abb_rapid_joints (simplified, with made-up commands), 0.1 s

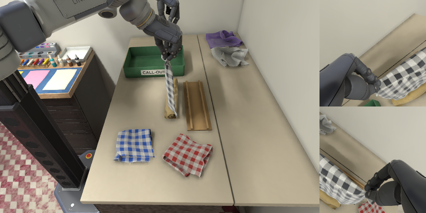R joints 33 95 -90 89 69 -62 57, 586 -78 325, -1 12 -99, 99 13 0, 0, tips 15 40 126, 24 50 126, 8 50 126, -10 43 56, -22 42 51. L joints 32 62 -51 91 44 -88 27, 586 145 325, -1 -12 -99, -99 16 -1, 0, tips 14 -41 125, 23 -46 124, 6 -52 126, -10 -43 56, -22 -42 51. Torso joints 808. Base. Camera 602 -631 641, -8 71 -70, 100 4 -7
T_ROB_R: MoveAbsJ [33.3,95.1,-89.8,88.7,69.1,-61.6,56.9], v10, fine, tool0;
T_ROB_R: g_MoveTo 0.0;
T_ROB_R: Set_thumb [15.5,39.5,125.5];
T_ROB_R: Set_index [24.1,50.2,125.5];
T_ROB_R: Set_middle [8.1,50.4,125.6];
T_ROB_R: Set_ring [-10.0,42.8,55.7];
T_ROB_R: Set_little [-21.9,41.7,50.6];
T_ROB_L: MoveAbsJ [32.4,61.9,-50.8,90.5,44.0,-87.5,27.1], v10, fine, tool0;
T_ROB_L: g_MoveTo 0.0;
T_ROB_L: Set_thumb [14.3,-41.0,124.6];
T_ROB_L: Set_index [23.0,-45.9,124.2];
T_ROB_L: Set_middle [5.8,-52.2,125.9];
T_ROB_L: Set_ring [-9.9,-43.3,55.8];
T_ROB_L: Set_little [-21.8,-42.0,50.8];
Set_torso [807.8];
Set_base [0.0,0.0,0.0];

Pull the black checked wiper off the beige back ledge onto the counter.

T_ROB_R: MoveAbsJ [34.2,95.4,-90.0,92.5,68.2,-62.3,59.5], v200, fine, tool0;
T_ROB_R: Set_thumb [17.1,62.2,116.7];
T_ROB_R: Set_index [21.3,41.2,121.5];
T_ROB_R: Set_middle [5.7,41.3,120.8];
T_ROB_R: Set_ring [-10.0,42.4,55.9];
T_ROB_R: Set_little [-21.5,41.5,50.7];
T_ROB_L: MoveAbsJ [34.4,60.6,-50.8,94.0,44.7,-89.4,26.9], v150, fine, tool0;
T_ROB_L: Set_thumb [17.1,-59.5,117.3];
T_ROB_L: Set_index [20.5,-38.7,121.2];
T_ROB_L: Set_middle [5.3,-42.9,121.4];
T_ROB_L: Set_ring [-10.0,-43.6,55.6];
T_ROB_L: Set_little [-21.5,-42.0,50.8];
